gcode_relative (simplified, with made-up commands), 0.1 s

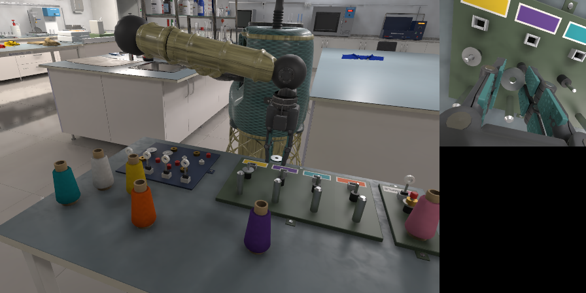R 654 10 105, 0 0 -100, 21 98 0, 31. Camera 1363 -63 455, -90 -12 -43, -14 99 3

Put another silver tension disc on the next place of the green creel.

G91 G1 X1.3 Y4.0 Z-5.1 A0.0 B0.0 C0.0 S21.6
